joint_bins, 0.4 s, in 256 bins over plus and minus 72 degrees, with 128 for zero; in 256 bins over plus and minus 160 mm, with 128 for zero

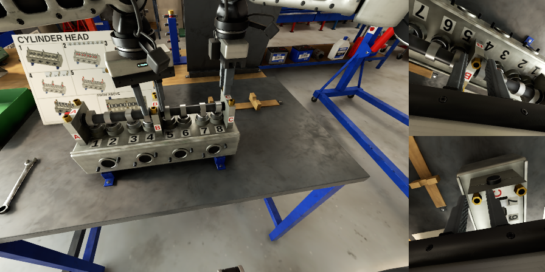R joints 110 27 -103 78 -72 90 139, 513 -133 201, 0 0 -100, -100 0 0, 28. L joints 107 21 -94 90 -75 92 -97, 449 52 201, 0 0 -100, -26 97 0, 29. Torso joints 379. Base. Head -9 46. Camera 119 -13 433, 68 -11 -72, -16 -99 0

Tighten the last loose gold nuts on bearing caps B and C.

132 127 130 125 131 133 127 66 132 127 131 125 132 133 128 66 128 128 128 128 128 128
